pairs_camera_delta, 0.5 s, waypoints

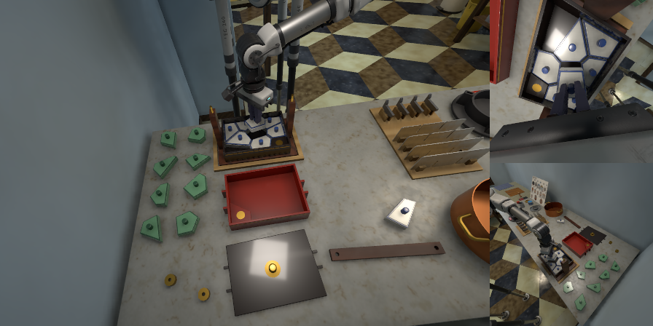R 35 -150 723, 9 56 82, -70 -55 45, 14. Base. Camera 623, -9 -56 -83

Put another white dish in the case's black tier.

position x=+3 y=+20 z=+29 grip=-14
